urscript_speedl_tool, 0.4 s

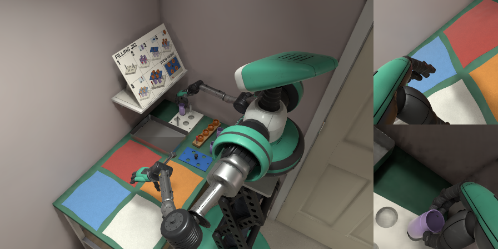R -18 1176 1378, 0 100 -1, -82 0 58, 31, tips 15 23 124, 23 69 126, 6 68 125, -10 43 56, -22 41 51. L -165 1069 704, 1 100 0, 86 0 -51, 96, tips 15 12 123, 21 -106 124, 4 -106 125, -13 -107 122, -28 -104 102. Base. Camera 1273, 1 70 71, 100 -1 0

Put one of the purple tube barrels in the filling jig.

speedl(in_tool([-0.005, -0.007, 0.001, 0.00, 0.00, 0.00]), a=5) # right
rq_move(211) # right
set_thumb([0.000, 0.000, 0.000]) # right
set_index([0.000, 0.000, 0.000]) # right
set_middle([0.000, 0.000, 0.000]) # right
set_ring([0.000, 0.000, 0.000]) # right
set_little([0.000, 0.000, 0.000]) # right
speedl(in_tool([0.000, 0.000, 0.000, 0.00, 0.00, 0.00]), a=5) # left
rq_move(0) # left
set_thumb([0.000, 0.000, 0.000]) # left
set_index([0.000, 0.000, 0.000]) # left
set_middle([0.000, 0.000, 0.000]) # left
set_ring([0.000, 0.000, 0.000]) # left
set_little([0.000, 0.000, 0.000]) # left
set_base([0.000, 0.000, 0.000])
